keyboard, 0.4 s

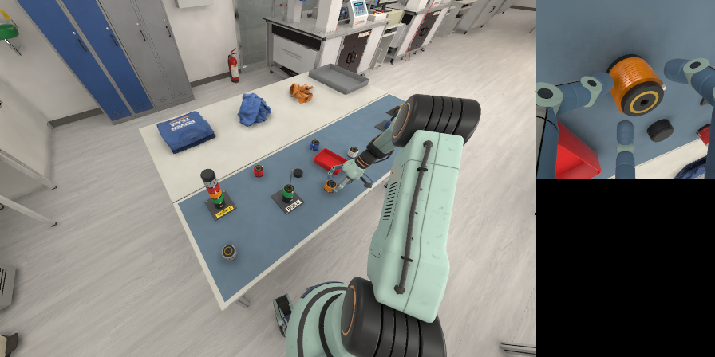R 324 686 505, -40 91 -2, -91 -41 -2, 58, tips 0 -21 146, 39 22 147, -39 22 147. Base. Camera 730, 0 79 62, 100 0 0

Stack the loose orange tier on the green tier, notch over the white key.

> a7 f15 s1
